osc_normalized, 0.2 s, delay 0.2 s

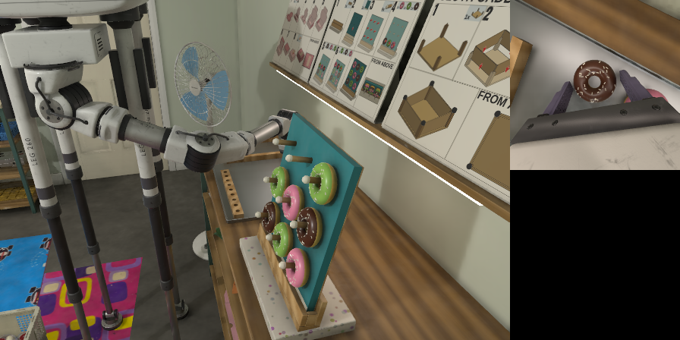R 34 689 828, -27 30 -91, 74 67 0, 87. Base. Camera 1241 321 1430, -89 15 -44, 17 98 -2

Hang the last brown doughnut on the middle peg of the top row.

[0.000, 0.000, 0.000, 0.000, 0.000, 0.000, -0.44, 0.000, 0.000, 0.000]
